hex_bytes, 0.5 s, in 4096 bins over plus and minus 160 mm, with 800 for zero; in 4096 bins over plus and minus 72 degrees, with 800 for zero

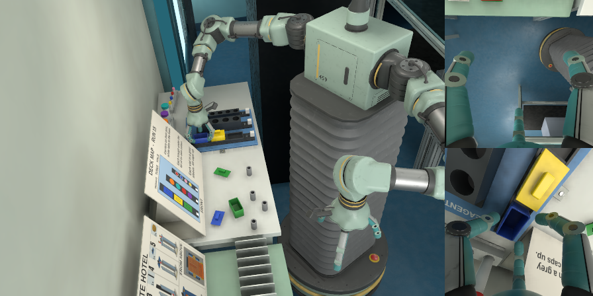R -207 1071 1253, -1 100 3, 10 3 -99, 62, tips 0 -42 147, 33 19 146, -32 19 146. L 218 866 571, 0 100 0, -58 0 82, 142, tips 0 82 147, 71 -41 147, -71 -41 147. Base. Camera 1136, -7 67 74, 99 11 0

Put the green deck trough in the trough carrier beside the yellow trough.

8AFACA6177FE80696B89680080080080280880E8008008007FB8037FD800800800000800800800800800800800800800800800800
